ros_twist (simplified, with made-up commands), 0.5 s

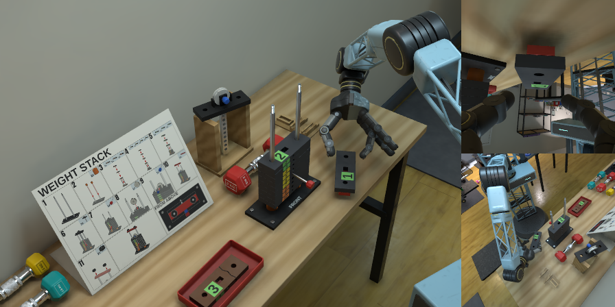R 703 -49 84, -66 52 -55, -62 -79 0, 67, tips 0 -46 176, 30 125 157, 0 44 178, -30 125 157. Camera -248 825 1186, 67 -35 -66, -49 -87 -4

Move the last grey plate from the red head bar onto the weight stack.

twist: {linear: {x: -0.025, y: 0.023, z: -0.035}, angular: {x: 0.00, y: 0.00, z: 0.00}}
gripper: {position: 0.068}
thumb: {thumb_x: 0.000, thumb_y: 0.000, thumb_z: 0.000}
index: {index_x: 0.000, index_y: 0.000, index_z: 0.000}
middle: {middle_x: 0.000, middle_y: 0.000, middle_z: 0.000}
ring: {ring_x: 0.000, ring_y: 0.000, ring_z: 0.000}
